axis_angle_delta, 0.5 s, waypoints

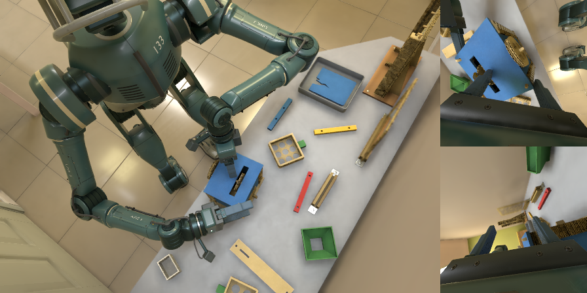R 541 -16 167, 33 93 -14, -4 -13 -99, 78. L 400 38 153, 26 -12 -96, -86 42 -28, 86. Base. Camera 678 -85 1045, -34 14 -93, 62 78 -11

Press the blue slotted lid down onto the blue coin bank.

right position: 0.9 -0.3 -0.6; rotation: 0.42 0.82 0.39 0.7
left position: -1.1 0.6 0.6; rotation: -0.43 -0.90 0.05 8.7; gripper: 8.6
base: 0.0 0.0 0.0
